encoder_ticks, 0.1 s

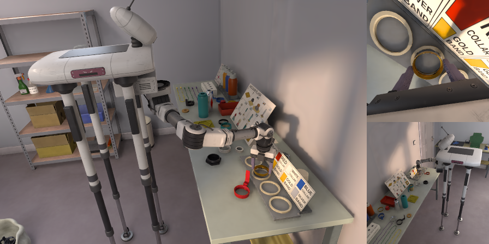R joints 75 87 -101 93 86 -79 -33, 714 -255 848, 0 0 -100, 79 -61 0, 75. Torso joints 687. Base. Camera 257 -1209 1669, 7 88 -46, 99 -12 -8
2898,3034,900,3108,3025,1146,1672,75,687,0,0,2048

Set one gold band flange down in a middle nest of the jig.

2896,3028,892,3106,3019,1155,1673,72,687,0,0,2048
